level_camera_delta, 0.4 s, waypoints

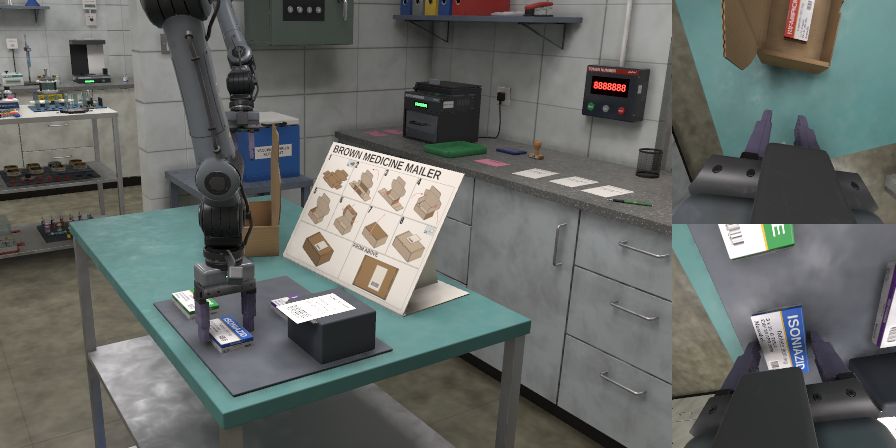R -187 533 1099, 0 100 0, 85 0 52, 73. L -255 385 1889, 6 93 -37, -99 0 -16, 34. Base. Camera 560, 0 29 96, 100 -1 0

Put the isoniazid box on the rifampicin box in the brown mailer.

R500505500500500500496 L500500500 B500500500
